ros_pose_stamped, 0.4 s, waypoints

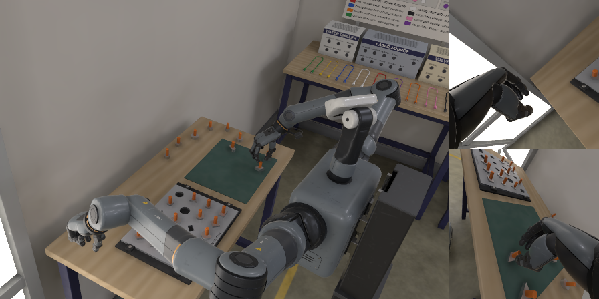R 430 -345 67, 0 -1 -100, 65 76 0, 21, tips 17 28 123, 25 66 125, 6 66 125, -13 40 66. L 522 457 187, 0 0 -100, -100 0 0, 23, tips 17 -27 124, 25 -66 125, 6 -66 124, -13 -40 66. Base. Camera -109 901 1043, 41 -71 -58, -82 -56 10
right_pose: {position: {x: 0.4296, y: -0.3449, z: 0.0667}, orientation: {x: 0.349, y: 0.937, z: -0.003, w: 0.003}}
right_gripper: {position: 0.0214}
right_thumb: {thumb_x: 0.0168, thumb_y: 0.0278, thumb_z: 0.1234}
right_index: {index_x: 0.0252, index_y: 0.0655, index_z: 0.1248}
right_middle: {middle_x: 0.0056, middle_y: 0.0659, middle_z: 0.1246}
right_ring: {ring_x: -0.0131, ring_y: 0.0401, ring_z: 0.0663}
left_pose: {position: {x: 0.5218, y: 0.4565, z: 0.1872}, orientation: {x: -0.707, y: 0.707, z: 0.001, w: 0.002}}
left_gripper: {position: 0.0225}
left_thumb: {thumb_x: 0.0168, thumb_y: -0.0270, thumb_z: 0.1237}
left_index: {index_x: 0.0252, index_y: -0.0659, index_z: 0.1246}
left_middle: {middle_x: 0.0056, middle_y: -0.0661, middle_z: 0.1242}
left_ring: {ring_x: -0.0131, ring_y: -0.0403, ring_z: 0.0665}
base: {forward: 0.0000, left: 0.0000, turn_left: 0.000}

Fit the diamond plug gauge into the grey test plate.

right_pose: {position: {x: 0.4298, y: -0.3457, z: 0.0472}, orientation: {x: 0.349, y: 0.937, z: -0.005, w: 0.003}}
right_gripper: {position: 0.0103}
right_thumb: {thumb_x: 0.0168, thumb_y: 0.0334, thumb_z: 0.1232}
right_index: {index_x: 0.0251, index_y: 0.0597, index_z: 0.1245}
right_middle: {middle_x: 0.0056, middle_y: 0.0596, middle_z: 0.1244}
right_ring: {ring_x: -0.0132, ring_y: 0.0401, ring_z: 0.0665}
left_pose: {position: {x: 0.5221, y: 0.4562, z: 0.1872}, orientation: {x: -0.707, y: 0.707, z: 0.001, w: 0.002}}
left_thumb: {thumb_x: 0.0169, thumb_y: -0.0269, thumb_z: 0.1238}
left_index: {index_x: 0.0248, index_y: -0.0662, index_z: 0.1253}
left_ring: {ring_x: -0.0134, ring_y: -0.0407, ring_z: 0.0660}
